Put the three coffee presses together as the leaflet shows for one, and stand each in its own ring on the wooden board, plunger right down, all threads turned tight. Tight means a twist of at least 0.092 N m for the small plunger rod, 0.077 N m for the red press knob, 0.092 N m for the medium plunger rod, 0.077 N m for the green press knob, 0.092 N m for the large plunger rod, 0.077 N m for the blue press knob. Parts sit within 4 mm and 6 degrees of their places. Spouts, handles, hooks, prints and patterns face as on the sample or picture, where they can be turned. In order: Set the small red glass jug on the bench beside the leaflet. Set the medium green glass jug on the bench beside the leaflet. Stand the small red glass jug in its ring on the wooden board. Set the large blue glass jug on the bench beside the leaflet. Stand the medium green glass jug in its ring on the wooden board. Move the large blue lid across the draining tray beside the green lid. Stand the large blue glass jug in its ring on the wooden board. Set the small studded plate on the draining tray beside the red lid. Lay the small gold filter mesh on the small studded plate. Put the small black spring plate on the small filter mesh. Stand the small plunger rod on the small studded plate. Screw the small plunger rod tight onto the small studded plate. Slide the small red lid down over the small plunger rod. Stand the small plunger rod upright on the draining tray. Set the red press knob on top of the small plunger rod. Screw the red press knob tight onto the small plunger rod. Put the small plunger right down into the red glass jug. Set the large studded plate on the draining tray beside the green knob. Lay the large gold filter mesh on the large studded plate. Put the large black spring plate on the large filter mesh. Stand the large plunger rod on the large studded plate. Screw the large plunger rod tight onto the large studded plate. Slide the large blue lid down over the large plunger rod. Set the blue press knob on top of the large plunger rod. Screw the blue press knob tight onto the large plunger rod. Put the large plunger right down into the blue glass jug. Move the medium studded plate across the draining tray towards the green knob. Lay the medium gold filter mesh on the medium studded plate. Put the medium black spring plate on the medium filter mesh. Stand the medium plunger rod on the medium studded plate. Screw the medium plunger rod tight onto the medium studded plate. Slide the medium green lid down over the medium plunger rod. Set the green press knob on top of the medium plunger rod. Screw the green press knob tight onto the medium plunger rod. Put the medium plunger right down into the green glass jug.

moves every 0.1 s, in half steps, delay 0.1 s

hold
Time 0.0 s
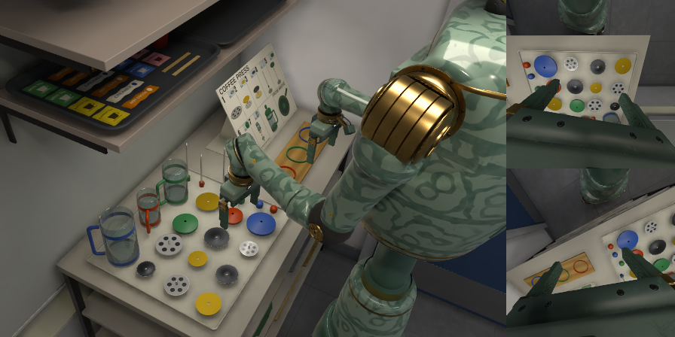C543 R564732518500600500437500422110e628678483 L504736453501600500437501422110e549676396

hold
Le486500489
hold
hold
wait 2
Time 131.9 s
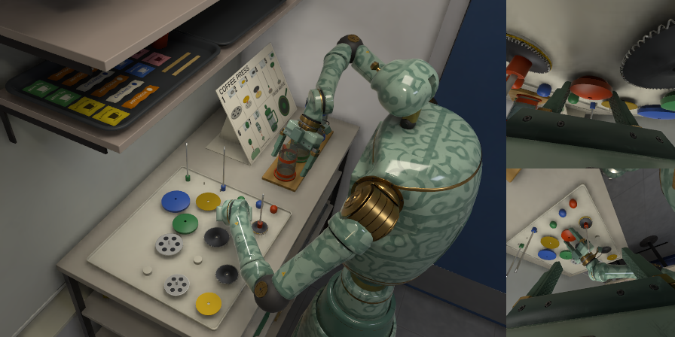C543 R538739509464587465570500428110e587680593 L499797507496575565400500493070e527752403

hold
L500500500
hold
L500498500
L500490500
L500480500
L502462499
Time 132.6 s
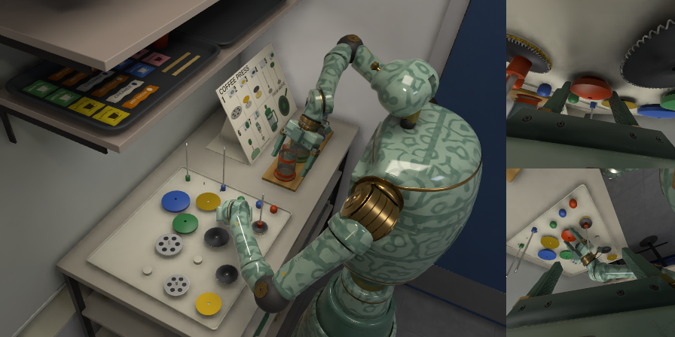C543 R538739509464587465570500428110e587680593 L499796507495575566400500493070e527752403

L504446499
L509430498
L512418496499498498500
L515408493
L518402494
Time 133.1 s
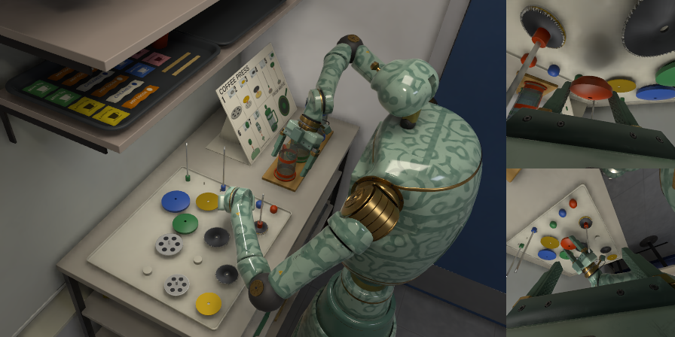C543 R538739509464587465570500428110e587680593 L500781507495575565400500492070e523748401

L521400494500500500500e473468498
L524404491500498500500
L533416487
L548436483
L563462476502500499500
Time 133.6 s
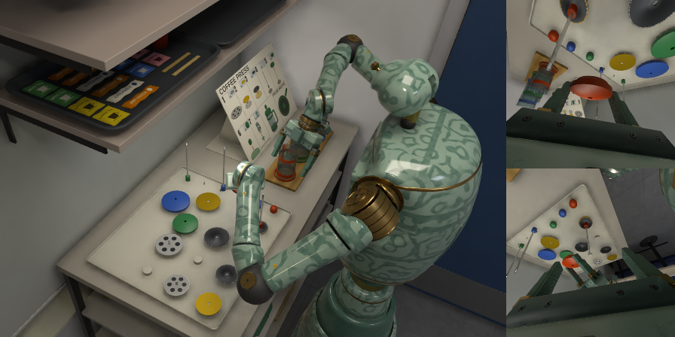C543 R538739509464587465570500428110e587680593 L506756504493576565400500490070e516738400

L573482470502498499500
L563494476
L543500484
L522502493
hold
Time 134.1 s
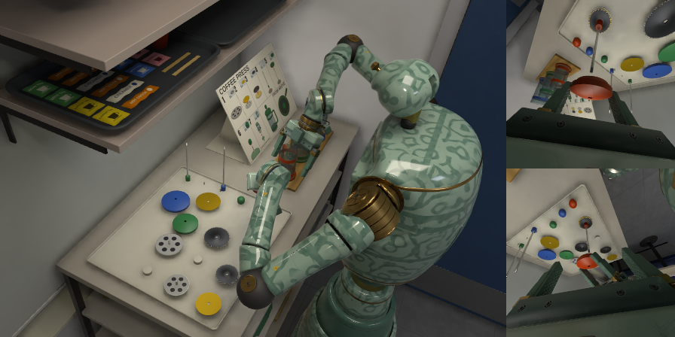C543 R539739509464587465570500428110e587680593 L521751498493575566401500489070e516737395

hold
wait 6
L500500500
L500504500
L500508500
L502512499
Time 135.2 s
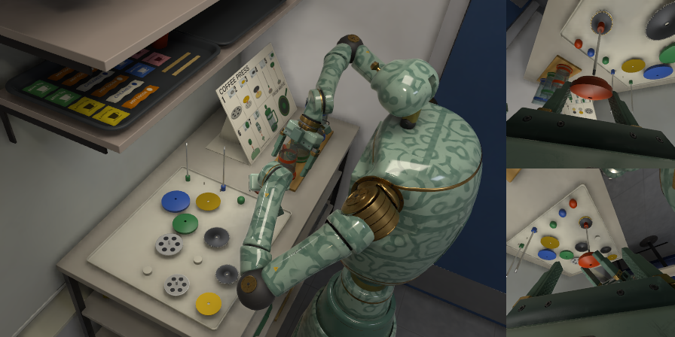C543 R538739509464587465570500428110e587680593 L522752498493575565401500489070e516737395

L502516499
L500520500
L500526500
L502534499
L502550499
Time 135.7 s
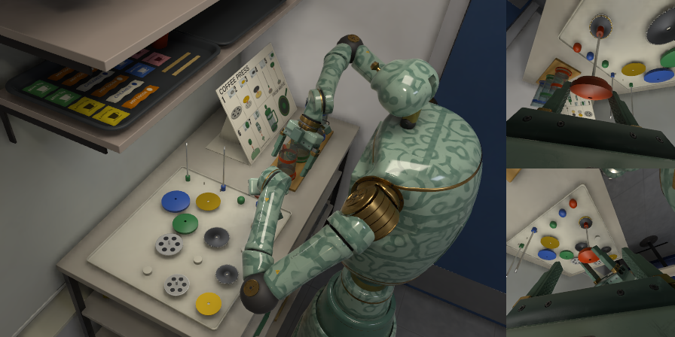C543 R538739509464587465570500428110e587680593 L522757498493575565401500489070e519739394

L500566500
L500580500
L500586497e543536489
L500584497
L502574499
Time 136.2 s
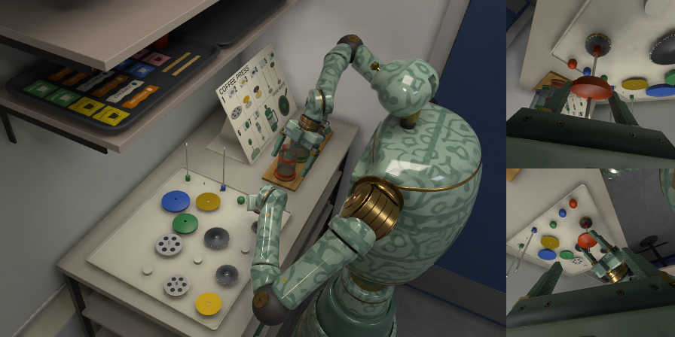C543 R538739509464587465570500428110e587680593 L522775498493575565401500490070e527747391

L502554499498500501500
L502536499
L500520500
L500510500
hold
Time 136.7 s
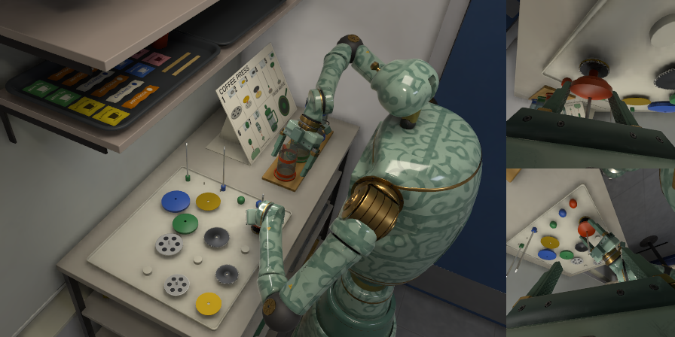C543 R538739509464587465570500428110e587680593 L522788498493576565401500490070e532751390

hold
hold
L500500500500500500513
hold
hold
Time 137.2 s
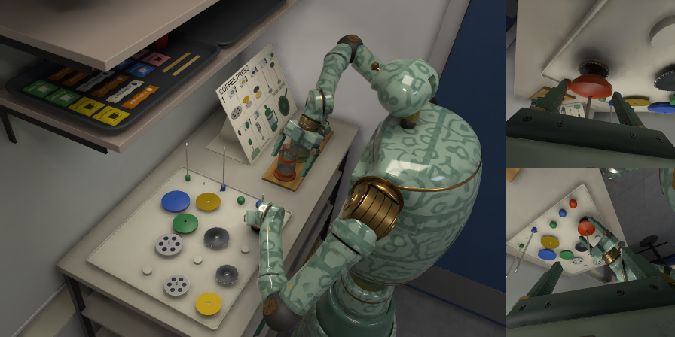C543 R538739509464587465570500428110e587680593 L522789498493576565401500490083e533751390

hold
L502496496
L503492488
L507486479
L512478473
L525472483500498500500
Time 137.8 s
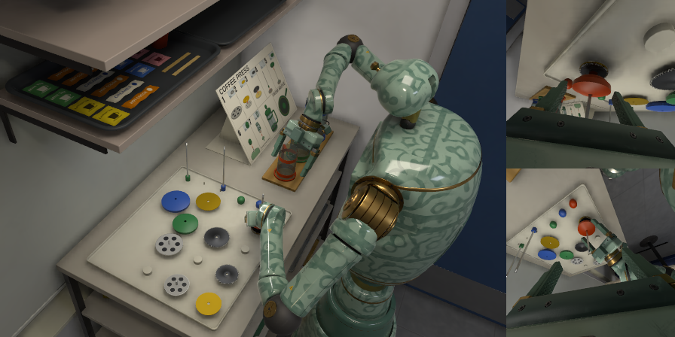C543 R538739509464587465570500428110e587680593 L523787495493576565401500489083e533750388

L541470503500494500500
L556474530500492500460
L566478548499492498460
L559484563499490498472
L543492573498490501500
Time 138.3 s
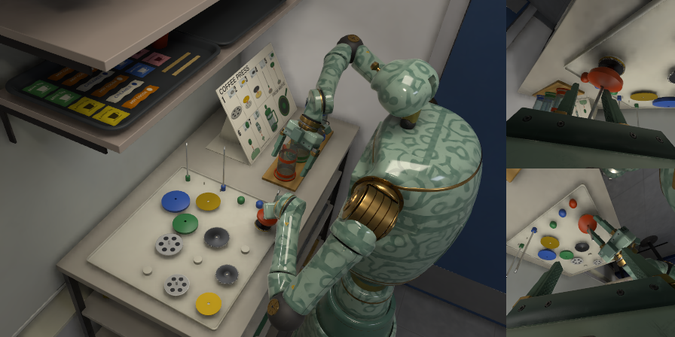C543 R538739509464587465570500428110e587680593 L535780500490576564401500484043e536755392

L518504575498492501500
L491516566500492500500
L473522549500492500500
L469518529
L478512515500498500500
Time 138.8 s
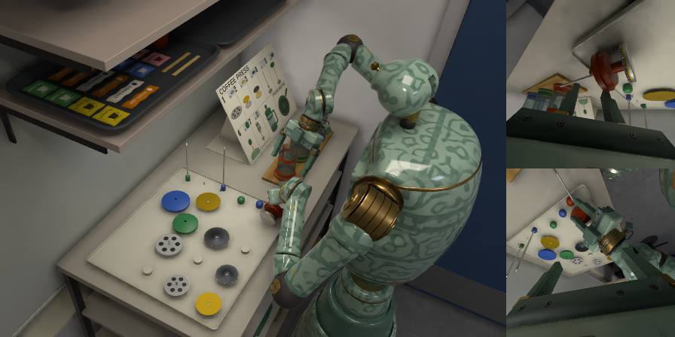C543 R538739509464587465570500428110e587680593 L536783517485577562403500476040e539763413

hold
L498500501
hold
hold
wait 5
L494488502500506500493
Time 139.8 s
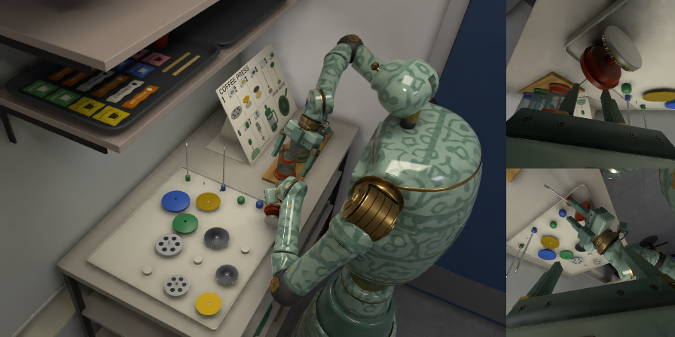C543 R538739509464587465570500428110e587680593 L533784518484577562403500476040e538763414

L485472507500516500500
L473448514500530500500
L461432518500542500500
L451428516499548498500
L445434508499552498500
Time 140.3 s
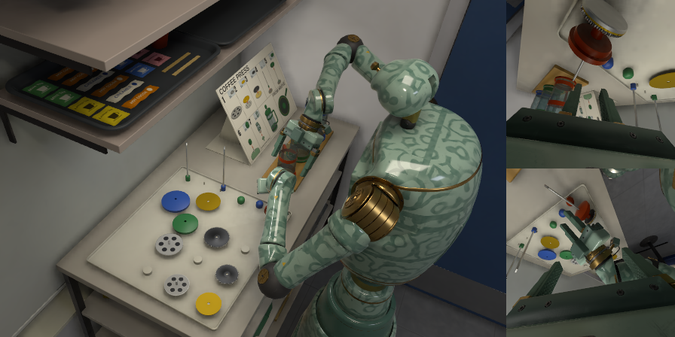C543 R538739509464587465570500428110e587680593 L528775521497577564400499495033e527755416

L437458494500552500500e450446504
L434490478500552500500e470464498
L447528465500552500500e488484494
L465556459500552500500
L484578457500550500500
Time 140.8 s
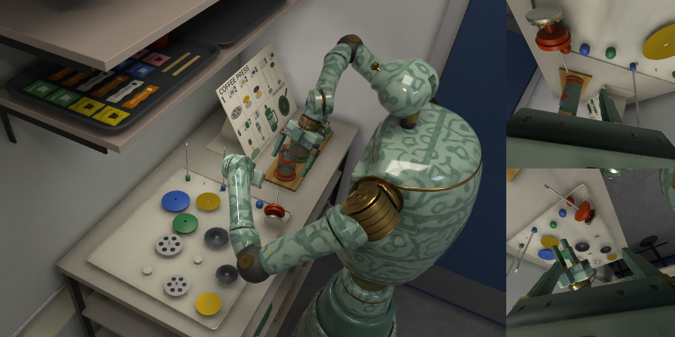C543 R538739509464587465570500428110e587680593 L512768518526577558409500541033e515743417

L494580457500546500500
L498564466500536500500
L498542478500524500500
L500520490498512501500
hold
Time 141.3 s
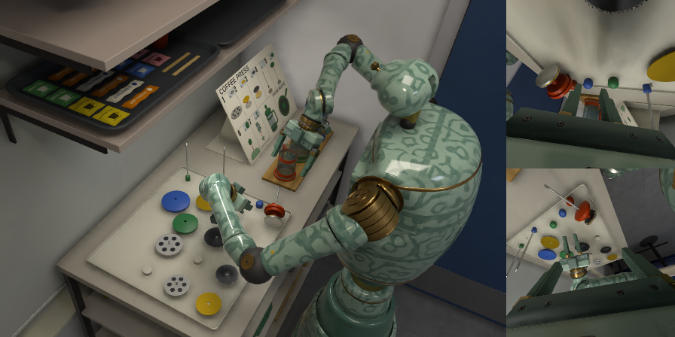C543 R538739509464587465570500428110e587680593 L510785508546576546429500571033e517745418

L502500499
hold
hold
hold
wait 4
Le516518508
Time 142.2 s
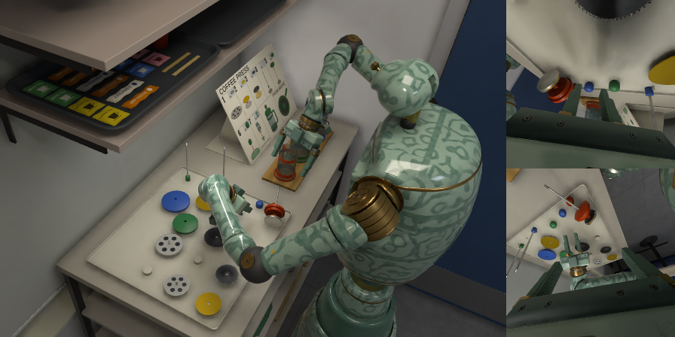C543 R538739509464587465570500428110e587680593 L510786508546577544430500572033e517745419

Le532536518
Le538542526
Le541538529
Le542536533
L500500500500500500491e542532538
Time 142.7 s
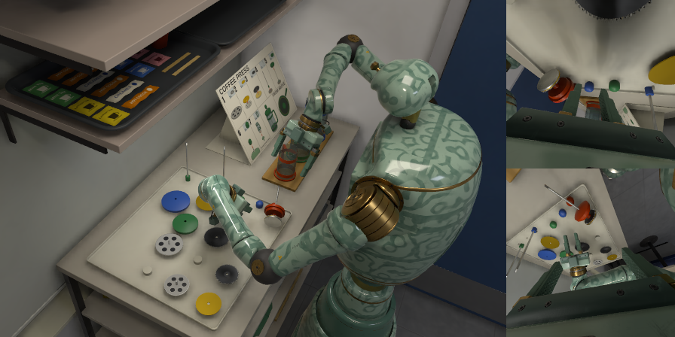C543 R538739509464587465570500428110e587680593 L510786508546577545430500572033e524753423

L502498506497498502500e526518530
L504496515489492506500e505500519
L509494531479486512500
L511490547467480516500
R503492498 L516486556458474521500
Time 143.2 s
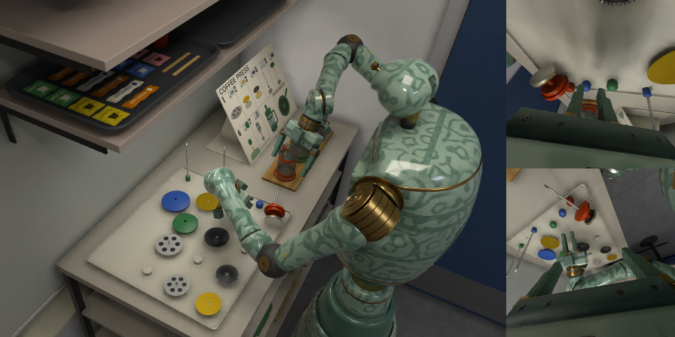C543 R538739509464587465570500428110e587680593 L511785513539584539425504567024e529756431

R507482492 L520484558455470523500
R509464483 L533486548454470526500
R513446472 L546486533453470524500
R517434466 L560486519455470523500
R517432464 L569486510455470523500e505456575
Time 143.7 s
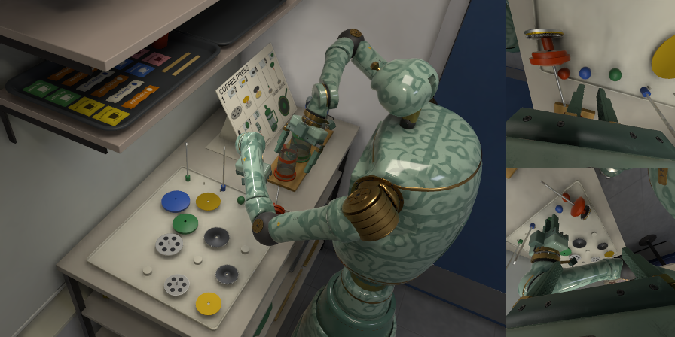C543 R541730505464587465569500428110e586675591 L519782524513599506410509542024e525746449

R515442470 L571486506455470523500e509450577
R511460479 L569484504456472522500e509436579
R504478489500500500500 L555486502464476518500e512440567
R501490494 L533492500477484510500e513464543
hold
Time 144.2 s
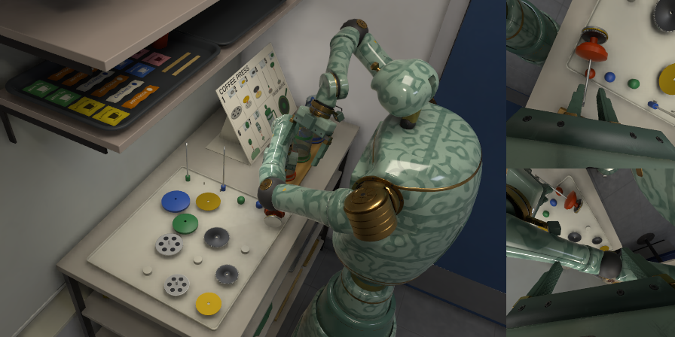C543 R543719499464587465569500428110e586664585 L535779526495595471402501517024e527732469

L503498498
hold
L501498502500500500500
L501500502
hold
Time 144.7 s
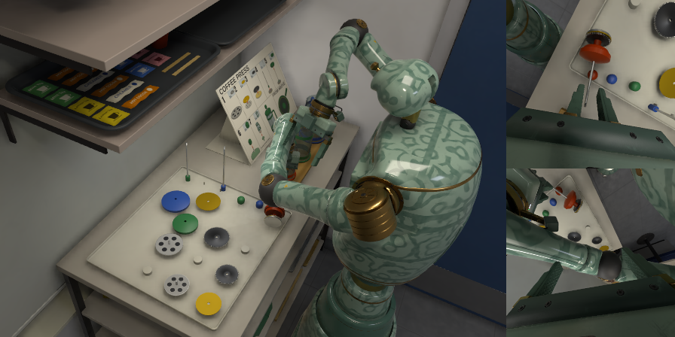C543 R543719499464587465570500428110e586664585 L536779526496595469401501516024e528730471

R502490499
R502474499
R500446500 L502502499
R500418500 L502508499498500501500
R502402499 L503516498496498501500e505496506
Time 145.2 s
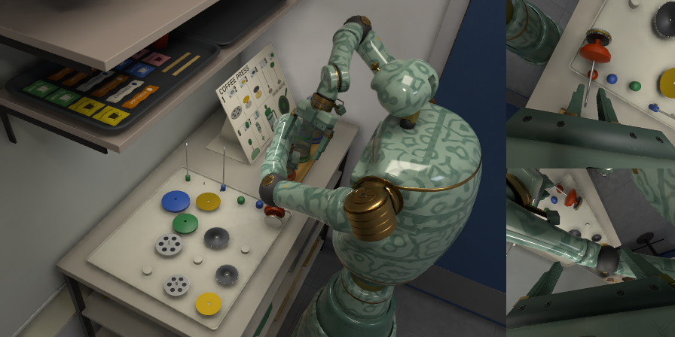C543 R543711499464586465569500428110e588661585 L536779526496595469401501516024e528730471

R502398499 L504526499494498502500e507494509
R502414499 L503530500e507498509
R500440497 L502532499497500502500e507502505
R499466498 L500532497e504504502
L499530496e503506500
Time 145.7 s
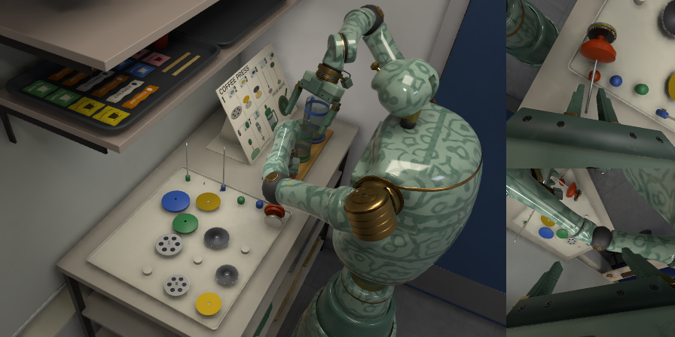C543 R543690499464586465570500428110e594651582 L537787525494593465401500515024e530730473

L500524497e503508498
R502500499 L500516497
L502508499
hold
hold
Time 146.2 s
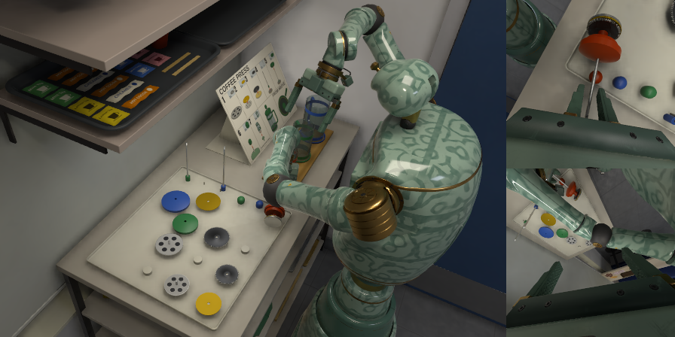C543 R543689499464586465570500428110e594650582 L537792525494593465401500515024e531731473

L500500500500500500476
hold
hold
L502498499
hold
hold
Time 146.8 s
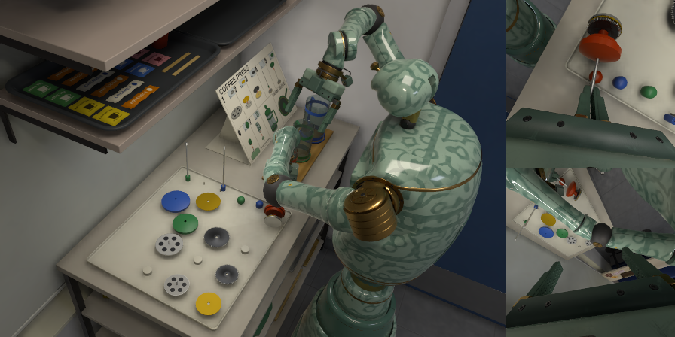C543 R543689499464586465570500428110e594650582 L537792525494593465401500515004e531732473

hold
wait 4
L500490500
L500482500
L499468498502500499500
L498458497507498499500
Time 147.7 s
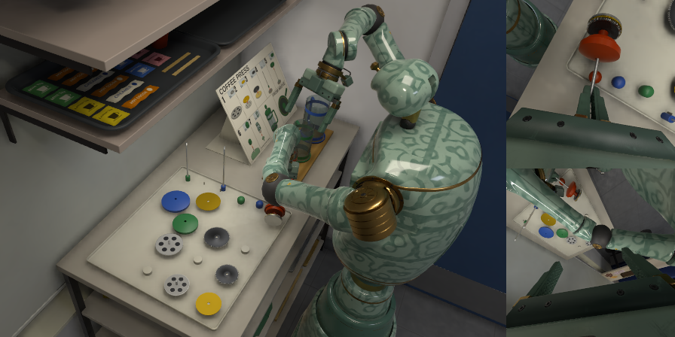C543 R543689499464586465570500428110e594650582 L537789525494594465401500515004e530730473

L493454498516498500500
L489456496523496500500
L487458493530494499500
L483460491534494498500
L483462488537496499500e469524428
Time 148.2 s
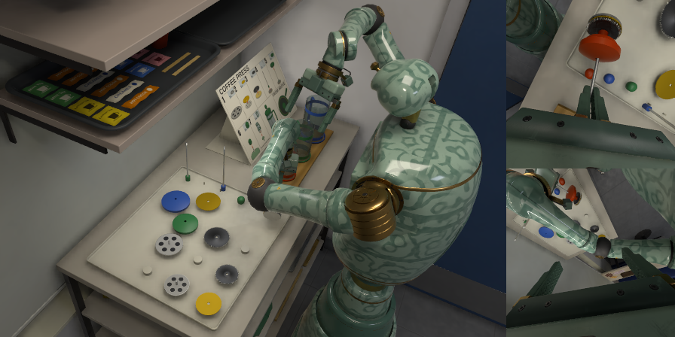C543 R543689499464586465570500428110e594650582 L534778524495599485401497511004e520727464

L483464488537496499500e477532426
L483466485538494500500
L484468482537494499500
L483470478537494499500
L481472476538494500500
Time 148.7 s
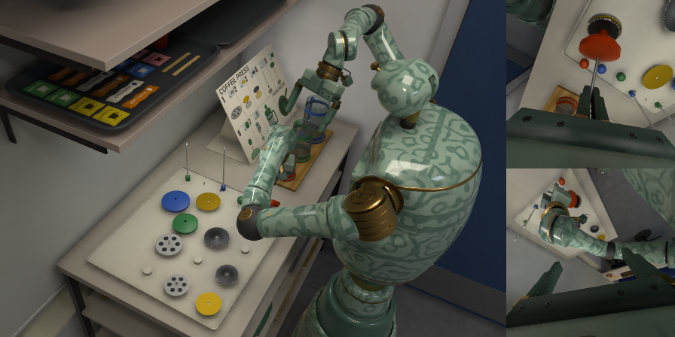C543 R543689499464586465570500428110e594650582 L529769520496598520400495505004e514735444

L483476475538494500500
L485480474538496500500
L485484471538496500500e534548410
L485486468537494499500e541546409
L484490467537494499500
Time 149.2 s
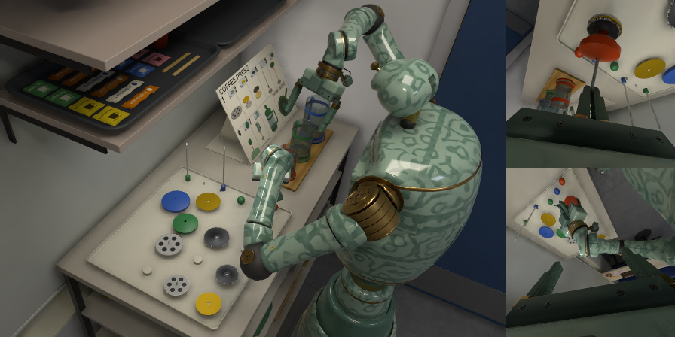C543 R543689499464586465570500428110e594650582 L525763513495585553400495499004e518746421

L485492468538494500500
L487496467540496499500
L487500464540496499500
L487502464537494499500
L490500467533494500500
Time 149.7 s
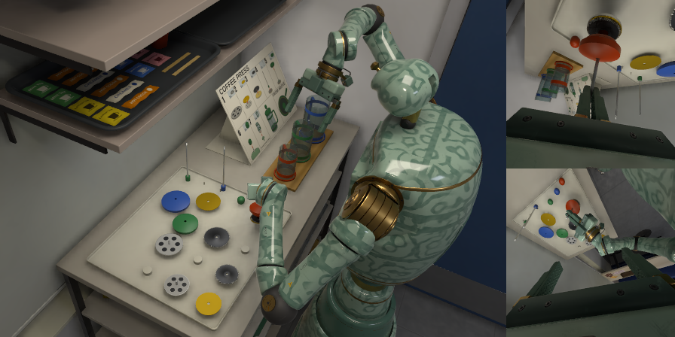C543 R543689499464586465570500428110e594650582 L521762504493561579400498493004e531753396

L490500475526496500500
L494500482518498501500
hold
hold
hold
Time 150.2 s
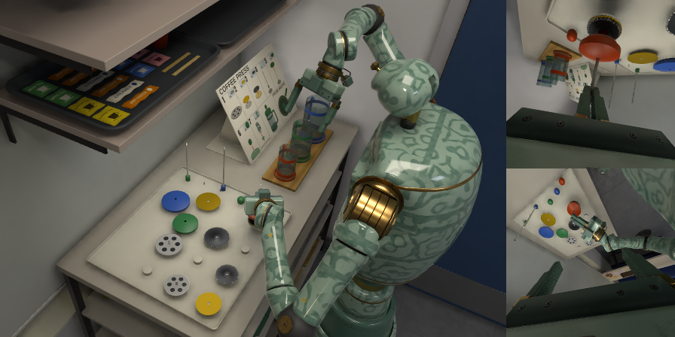C543 R543689499464586465570500428110e594650582 L519762499491547588401500490004e541752382

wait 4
L500498500
hold
hold
R498514501 L502504499
R495532507 L502510499
R490560513 L500518500
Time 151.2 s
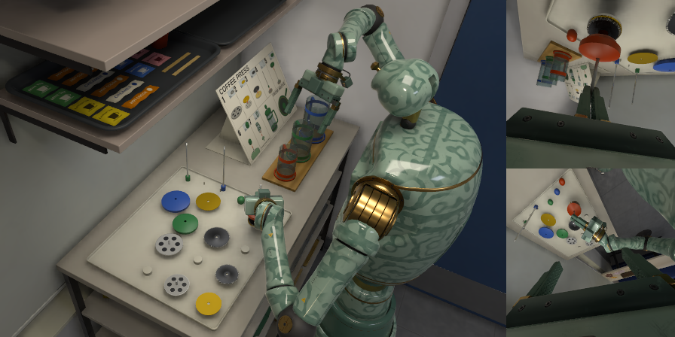C543 R543691499464586465570500428110e594651582 L519763499491547588401500490004e541752382

R488582517 L500524500
R486596521 L500526500
R486600524 L503524500
R487602523 L503520500
R486602521 L500514500
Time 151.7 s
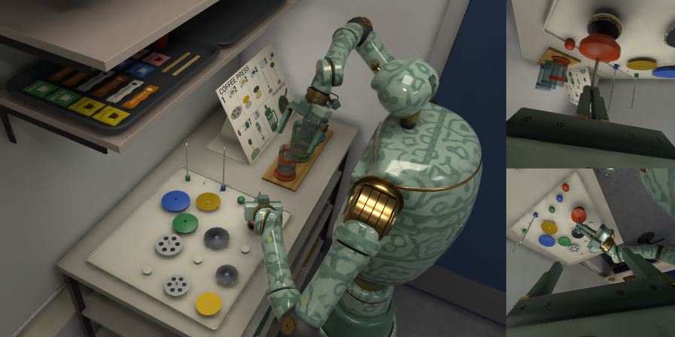C543 R539714504464587465570500428110e589663588 L519769499491547588401500490004e543753382

R486598521 L500510500
R486590518 L500506500
R491568515
R495544509 L502500499
R497520505
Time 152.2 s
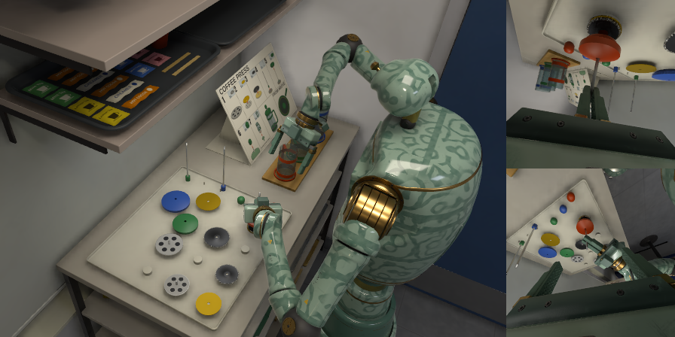C543 R536737509464587465570500428110e586680592 L519771499491547588401500490004e544754382

hold
hold
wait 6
R497500502 L497496500
R489500506 L492490503e497504505
R480500510 L482484509
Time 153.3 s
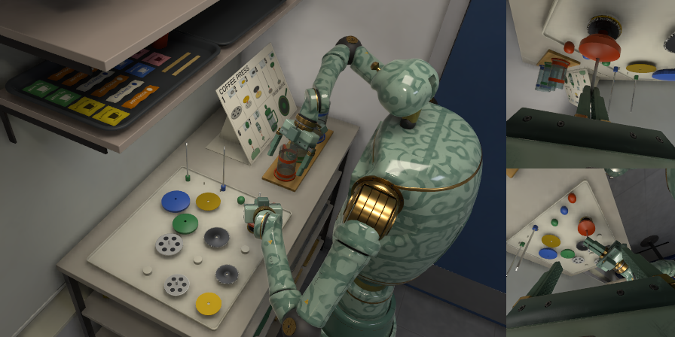C543 R535739509464587465569500428110e586682592 L519771499491547588401500490004e544754382

R471500512 L471484515
R468498515 L459490519
R466498514 L453496521
R467498516 L461500518
R468500515 L471506512
